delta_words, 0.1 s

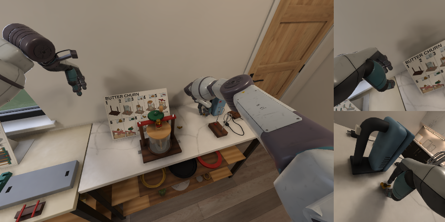R 312 657 757, 8 100 -4, 89 -9 -45, 9, tips 21 37 153, 23 80 155, 8 54 93. L -433 297 530, 0 100 0, 33 0 -94, 36, tips 21 -30 153, 34 -86 155, 9 -86 154. Base. Head -18 40. Camera 679, 0 64 77, 100 0 0

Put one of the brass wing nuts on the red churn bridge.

R down 6 tipaway 0 open 1t500499500i500500500m500500500 L down 2 away 1 tipaway 0 close 1t500499500i500500500m500500500 B500500500 E501500
